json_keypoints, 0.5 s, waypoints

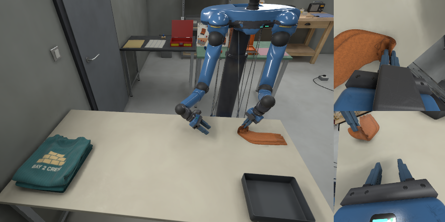R 553 -269 56, 26 81 -53, 95 -30 0, 45. L 495 -17 59, -5 -37 -93, -72 -63 29, 8. Base. Camera 1444 -433 907, -78 -9 -62, -9 100 -3
{"right": {"points": [521.8, -365.3, 120.0, 521.7, -258.6, 56.1, 584.0, -278.5, 56.3]}, "left": {"points": [501.7, 27.8, 169.8, 485.1, -25.5, 62.7, 505.3, -8.0, 54.5]}, "base": [0.0, 0.0, 0.000]}

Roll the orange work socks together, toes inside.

{"right": {"points": [521.7, -365.5, 119.9, 521.6, -258.7, 56.1, 583.9, -278.6, 56.3]}, "left": {"points": [512.5, 41.6, 169.8, 491.5, -19.3, 67.5, 511.0, -1.6, 56.9]}}
